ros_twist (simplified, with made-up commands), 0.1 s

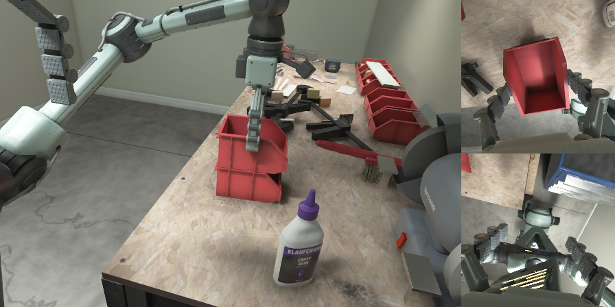R 331 39 1192, 0 0 -100, 0 -100 0, 116. L 489 419 1036, 0 -1 -100, 9 -100 1, 102. Camera 565 -151 1317, -18 85 -50, 97 25 6

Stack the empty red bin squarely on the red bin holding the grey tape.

right_twist: {linear: {x: 0.000, y: 0.000, z: 0.000}, angular: {x: 0.00, y: 0.00, z: 0.00}}
right_gripper: {position: 0.116}
left_twist: {linear: {x: -0.003, y: 0.008, z: -0.005}, angular: {x: 0.00, y: 0.00, z: 0.00}}
left_gripper: {position: 0.096}
